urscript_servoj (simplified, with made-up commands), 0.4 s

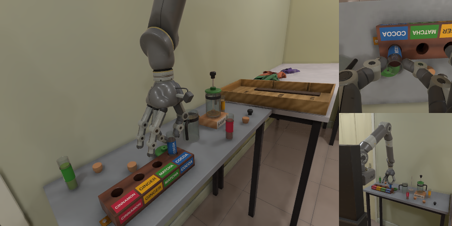R joints 22 46 13 111 -29 29 -75, 546 -89 119, -1 1 -100, 28 96 1, 24, tips 0 -26 175, 30 95 176, 0 21 178, -30 95 176. Torso joints 931. Base. Camera 250 297 382, 56 -75 -36, -82 -56 -10
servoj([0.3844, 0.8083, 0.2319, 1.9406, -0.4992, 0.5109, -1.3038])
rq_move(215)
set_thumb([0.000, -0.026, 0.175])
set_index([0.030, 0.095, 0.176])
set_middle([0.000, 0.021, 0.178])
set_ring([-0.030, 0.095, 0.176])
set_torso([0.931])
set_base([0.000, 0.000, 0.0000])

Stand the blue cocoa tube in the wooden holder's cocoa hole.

servoj([0.3804, 0.8191, 0.2269, 1.9382, -0.5001, 0.4990, -1.2972])
rq_move(239)
set_thumb([0.000, -0.021, 0.174])
set_index([0.030, 0.095, 0.177])
set_middle([0.000, 0.012, 0.175])
set_ring([-0.030, 0.095, 0.177])
set_base([0.000, 0.000, 0.0001])
